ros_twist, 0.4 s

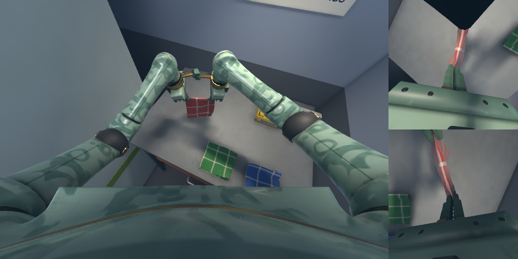R 544 -87 973, 25 6 -97, 97 -1 25, 4. L 542 37 976, 24 -28 -93, -97 0 -25, 3. Base. Head 0 60. Camera 109 0 1433, 50 0 -87, 0 -100 0

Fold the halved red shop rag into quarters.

right_twist: {linear: {x: -0.001, y: 0.000, z: -0.001}, angular: {x: 0.00, y: 0.00, z: 0.00}}
right_gripper: {position: 0.000}
left_twist: {linear: {x: 0.000, y: 0.000, z: 0.000}, angular: {x: 0.00, y: 0.00, z: 0.00}}
left_gripper: {position: 0.001}
cmd_vel: {linear: {x: 0.000, y: 0.000}, angular: {z: 0.000}}
head: {pan: 0.00, tilt: 0.00}
